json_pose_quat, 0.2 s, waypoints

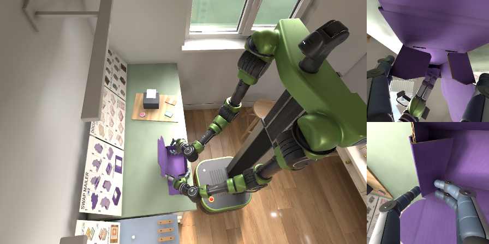R 472 -140 66, 40 -30 -87, 5 95 -30, 27, tips 0 -22 146, 12 21 147, -12 21 147. L 457 24 41, -7 -81 -59, 100 -8 -1, 126, tips 0 104 126, 12 -73 147, -12 -73 146. Base. Camera 591 453 1387, -15 -51 -85, -98 18 6
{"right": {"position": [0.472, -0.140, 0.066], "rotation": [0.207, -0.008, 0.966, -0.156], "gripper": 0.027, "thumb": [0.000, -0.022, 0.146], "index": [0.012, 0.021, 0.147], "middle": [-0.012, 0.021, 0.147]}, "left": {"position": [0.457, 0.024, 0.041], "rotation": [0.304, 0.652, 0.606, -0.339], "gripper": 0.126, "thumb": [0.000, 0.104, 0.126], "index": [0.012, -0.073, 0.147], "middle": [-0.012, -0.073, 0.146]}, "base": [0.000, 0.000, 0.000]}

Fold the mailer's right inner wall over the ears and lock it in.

{"right": {"position": [0.472, -0.140, 0.063], "rotation": [0.206, -0.012, 0.966, -0.157], "gripper": 0.012, "thumb": [0.000, -0.013, 0.143], "index": [0.012, 0.012, 0.144]}, "left": {"position": [0.458, 0.023, 0.041], "rotation": [0.305, 0.652, 0.606, -0.338], "thumb": [0.000, 0.073, 0.143], "index": [0.012, -0.065, 0.146], "middle": [-0.012, -0.071, 0.146]}}
